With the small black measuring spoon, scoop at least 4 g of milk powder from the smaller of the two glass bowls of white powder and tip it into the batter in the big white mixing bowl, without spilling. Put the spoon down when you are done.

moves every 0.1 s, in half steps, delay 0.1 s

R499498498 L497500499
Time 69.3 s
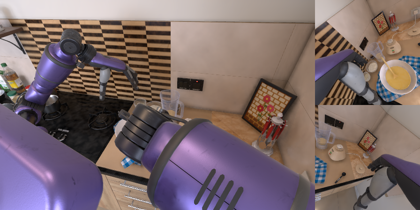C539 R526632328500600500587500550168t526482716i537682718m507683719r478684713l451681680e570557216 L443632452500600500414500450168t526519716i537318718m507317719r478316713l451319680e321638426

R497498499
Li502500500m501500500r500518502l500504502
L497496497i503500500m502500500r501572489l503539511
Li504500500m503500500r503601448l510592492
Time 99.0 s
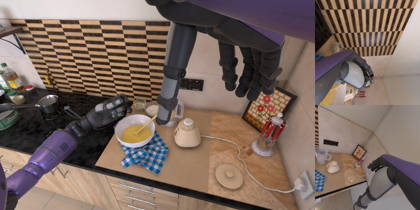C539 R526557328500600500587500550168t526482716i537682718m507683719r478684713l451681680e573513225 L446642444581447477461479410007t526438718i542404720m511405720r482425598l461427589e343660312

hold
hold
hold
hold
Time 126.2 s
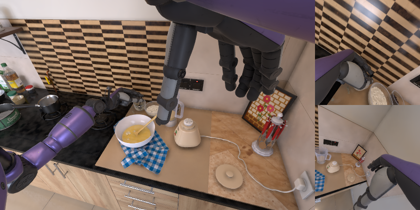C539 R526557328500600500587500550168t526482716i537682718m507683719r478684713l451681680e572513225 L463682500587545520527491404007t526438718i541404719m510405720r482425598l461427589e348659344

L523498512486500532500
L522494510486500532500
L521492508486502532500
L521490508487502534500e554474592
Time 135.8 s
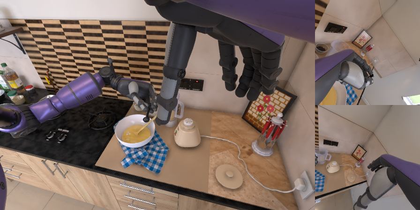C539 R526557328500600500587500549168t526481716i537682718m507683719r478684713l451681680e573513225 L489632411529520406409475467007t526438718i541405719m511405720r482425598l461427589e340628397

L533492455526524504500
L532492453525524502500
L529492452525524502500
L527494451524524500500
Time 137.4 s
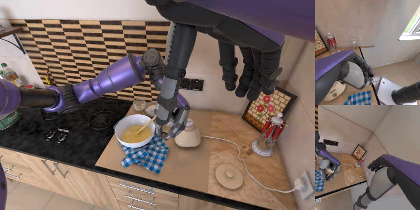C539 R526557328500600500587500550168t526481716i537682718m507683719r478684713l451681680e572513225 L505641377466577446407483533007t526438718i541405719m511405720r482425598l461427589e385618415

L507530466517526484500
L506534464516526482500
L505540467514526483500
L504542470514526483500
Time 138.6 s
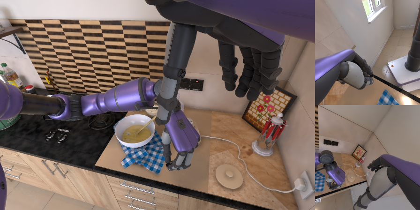C539 R526557328500600500587500550168t526481716i537682718m507683719r478684713l451681680e573513225 L511673362483598494441494580007t526438718i541405719m511405720r482425598l461427589e392626407

L510560487503528477500
L507558490504526479500
L504536494503514486500
hold
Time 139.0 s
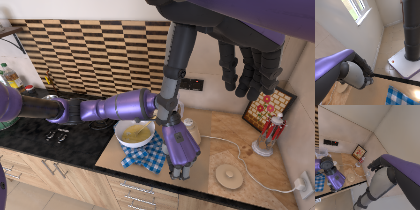C539 R526557328500600500587500550168t526481716i537682718m507683719r478684713l451681680e573513225 L515687360498600500459499591007t526438718i541405719m511405720r482425598l461427589e390630404

hold
hold
hold
hold
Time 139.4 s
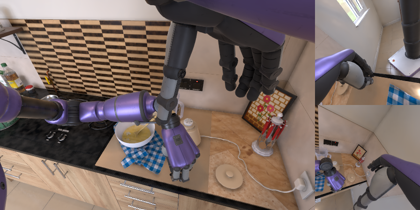C539 R526557328500600500587500550168t526481716i537682718m507683719r478684713l451681680e573513225 L515689359500600500460500592007t526438718i541405719m511405720r482425598l461427589e389630404

L497512499
L497526499
L497532499
L500526500
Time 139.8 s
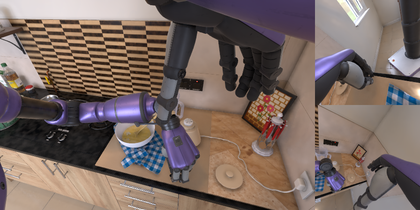C539 R526557328500600500587500550168t526481716i537682718m507683719r478684713l451681680e573513225 L515691359500600500460500592007t526438718i541405719m511405720r482425598l461427589e388631403

L499520498
L497518497
L497516499
L497514499
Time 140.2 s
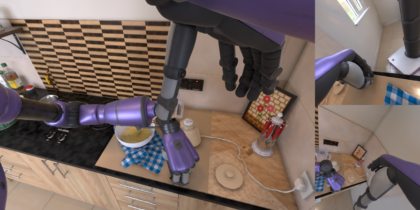C539 R526557328500600500587500550168t526481716i537682718m507683719r478684713l451681680e573513225 L515697359500600500460500592007t526438718i541405719m511405720r482425598l461427589e388632402

L497510499
L497508499
hold
L497500499
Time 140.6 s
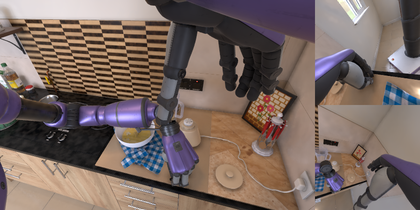C539 R526557328500600500587500550168t526481716i537682718m507683719r478684713l451681680e573513225 L515700360500600500460500592007t526438718i541405719m511405720r482425598l461427589e388633401

hold
hold
Lt502486496i499507497m499508496
Lt500501500i500501500m500501500l500500501
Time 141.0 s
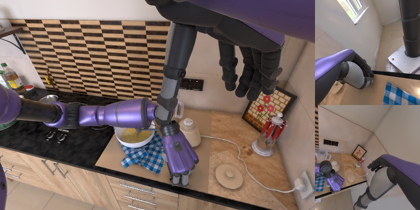C539 R526557328500600500587500550168t526481716i537682718m507683719r478684713l451681680e573513225 L515700359500600500460500592007t526438718i541405719m511405720r482425598l461427589e387633401

Lt500501500i500499500m500499500l500500501
Lt500502500i499497500m500497500l501500500
Lt500503500i500496500m500496500l501500500
Lt500507499i500490500m500490499r500501503l501501503
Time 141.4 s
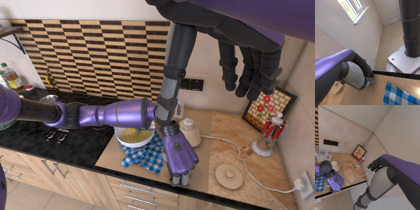C539 R526557328500600500587500550168t526481716i537682718m507683719r478684713l451681680e573513225 L515700359500600500460500592012t526440718i541402720m511403720r482425598l461427589e387633401

Lt500509500i500491500m500489500r500501506l501504508
Lt501507500m500493500r500502506l501502505
Lt501504500r500503510l502504506
Ll502503505
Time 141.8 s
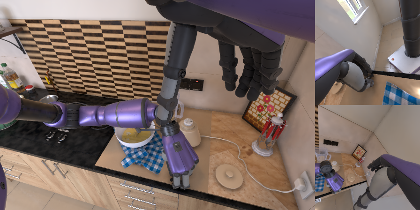C539 R526557328500600500587500550168t526481716i537682718m507683719r478684713l451681680e573513225 L515700359500600500460500592029t526448718i541392720m511392720r483427604l461430595e387633401

L499492498t500510500i500492500m500492500r500499506l502502505
L497476499t500520499i500483500m500483500r500500504l501500503
L497460499t500513500i500484500m500484500l500500503
L497450497t500504500r500501502l500499502
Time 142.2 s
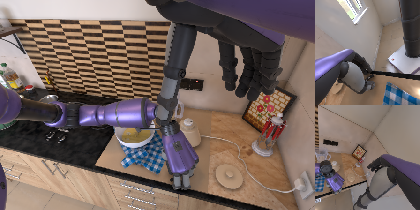C539 R526557328500600500587500550168t526481716i537682718m507683719r478684713l451681680e573513225 L515698359500600500460500592050t526459717i541383720m511383720r483428613l463433601e387633402

L494444492t500497501i500498500r500501502l500499502
L490436487
L484432483t500499500e526494504
L478430479
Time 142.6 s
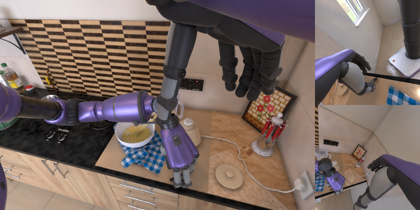C539 R526557328500600500587500550168t526482716i537682718m507683719r478684713l451681680e573513225 L514686358501600501460500592063t526463718i541374720m511374720r483430616l462432604e387630404

L476430476
L475428474
L480444478
L491474489
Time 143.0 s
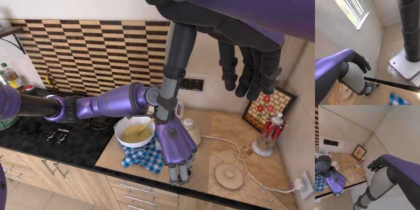C539 R526557328500600500587500550168t526481716i537682718m507683719r478684713l451681680e573513225 L510671353501600501459500591062t526462718i541374720m511374720r483430616l462432604e387627407

L497496499
hold
hold
hold
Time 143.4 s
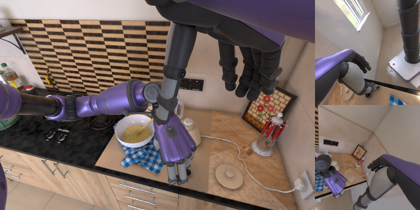C539 R526557328500600500587500550168t526482716i537682718m507683719r478684713l451681680e573513225 L509667352500600501460500592062t526462718i541374720m511374720r483430616l462432604e387627408

hold
hold
hold
hold
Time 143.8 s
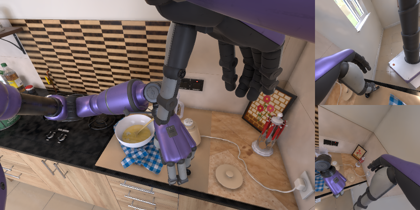C539 R526557328500600500587500550168t526481716i537682718m507683719r478684713l451681680e573513225 L508667352500600500460500592062t526462718i541374720m511374720r483430616l462432604e387627408

hold
hold
hold
hold
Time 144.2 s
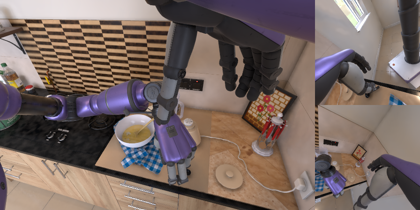C539 R526557328500600500587500550168t526481716i537682718m507683719r478684713l451681680e573513225 L509667352500600500460500592062t526462718i541374720m511374720r483430616l462432604e387627408

hold
hold
hold
